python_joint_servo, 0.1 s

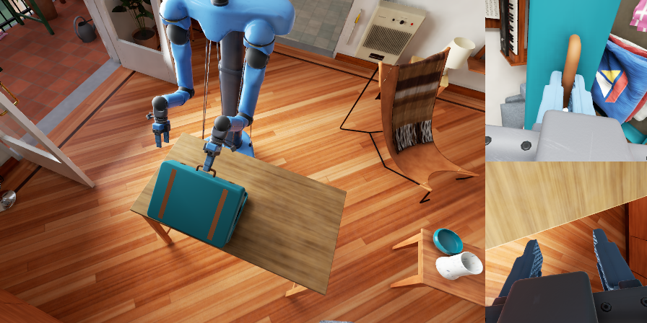R joints -6 -1 128 5 -98 -84, 492 -153 160, 47 14 -87, 88 0 47, 60. L joints -5 9 128 -4 -84 -86, 597 184 278, 80 -1 -60, -60 0 -80, 12. Torso joints 674. Base. Camera 1097 530 1310, -50 -17 -85, -39 92 4
right.servo_j([-0.105, -0.014, 2.228, 0.089, -1.711, -1.467])
right.gripper.move(0.060)
left.servo_j([-0.088, 0.163, 2.228, -0.065, -1.467, -1.507])
left.gripper.move(0.012)
torso.move(0.674)
base.move(0.000, 0.000, 0.000)

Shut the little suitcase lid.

right.servo_j([-0.107, -0.015, 2.230, 0.086, -1.712, -1.465])
left.servo_j([-0.095, 0.051, 2.264, -0.077, -1.368, -1.502])
left.gripper.move(0.009)
